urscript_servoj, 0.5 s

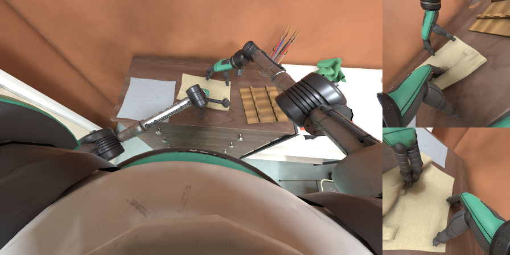R joints 60 6 -56 26 86 -58 -75, 594 -55 166, 2 0 -100, 24 97 0, 96, tips 15 -12 123, 21 106 124, 4 106 125, -13 107 122, -28 104 102. L joints 19 18 -52 103 -1 -77 50, 417 6 170, -5 0 -100, -100 9 5, 96, tips 15 12 123, 21 -107 124, 4 -105 126, -12 -107 122, -27 -102 104. Torso joints 355. Base. Head 9 66. Camera 70 9 720, 38 6 -92, 15 -99 0
servoj([1.0471, 0.0984, -0.9688, 0.4547, 1.5081, -1.0156, -1.3166]) # right
rq_move(0) # right
set_thumb([0.015, -0.012, 0.123]) # right
set_index([0.021, 0.106, 0.124]) # right
set_middle([0.004, 0.106, 0.125]) # right
set_ring([-0.013, 0.107, 0.122]) # right
set_little([-0.028, 0.104, 0.102]) # right
servoj([0.3345, 0.3116, -0.9063, 1.7975, -0.0142, -1.3352, 0.8766]) # left
rq_move(0) # left
set_thumb([0.015, 0.012, 0.123]) # left
set_index([0.021, -0.107, 0.124]) # left
set_middle([0.004, -0.105, 0.126]) # left
set_ring([-0.012, -0.107, 0.122]) # left
set_little([-0.027, -0.102, 0.104]) # left
set_torso([0.355])
set_base([0.000, 0.000, 0.0000])
set_head([0.1503, 1.1483])

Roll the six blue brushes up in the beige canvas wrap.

servoj([1.0571, 0.0786, -0.9752, 0.4149, 1.5014, -1.0150, -1.3210]) # right
set_middle([0.002, 0.106, 0.126]) # right
set_ring([-0.013, 0.106, 0.122]) # right
set_little([-0.028, 0.104, 0.103]) # right
servoj([0.3362, 0.3095, -0.9058, 1.7917, -0.0073, -1.3371, 0.8735]) # left
set_thumb([0.016, 0.012, 0.123]) # left
set_index([0.020, -0.102, 0.126]) # left
set_ring([-0.013, -0.107, 0.122]) # left
set_little([-0.028, -0.104, 0.102]) # left
set_head([0.1475, 1.1474])
